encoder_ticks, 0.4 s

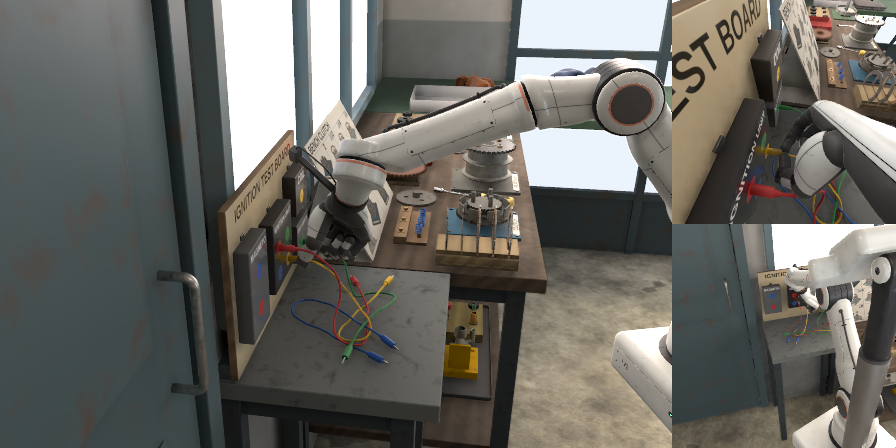R joints 15 32 80 -53 65 116, 742 -292 99, 52 -2 -85, -46 -85 -26, 0, tips 22 56 155, 27 77 156, 9 64 89, -14 61 80, -31 60 72. Torso joints 439. Base. Camera 868 906 724, -14 -90 -41, -99 16 -1
2221,2414,2961,1446,2783,3366,0,22,56,155,27,77,156,9,64,89,-14,61,80,-31,60,72,439,0,0,2048

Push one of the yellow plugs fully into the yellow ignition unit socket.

2221,2405,2973,1446,2777,3365,0,25,62,151,27,71,154,9,64,88,-14,62,80,-31,60,72,439,1,0,2048
